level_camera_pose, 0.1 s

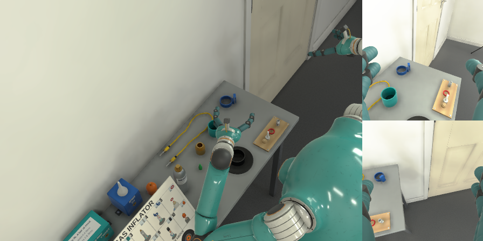R 432 1243 1267, -55 49 67, 76 -4 65, 126, tips 0 -75 146, 12 74 147, -12 74 147. L 59 1310 998, 25 19 95, 97 -2 -25, 114, tips 0 66 146, 12 -65 147, -12 -65 147. Base. Camera 1637, -9 80 60, 99 11 0
R608811567445549567576496565126t500500500i500500500m500500500 L515827500525519595597498475114t500500500i500500500m500500500 B500500500

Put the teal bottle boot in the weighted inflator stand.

L511839506520540590598491482098t500492500i500511500m500511500
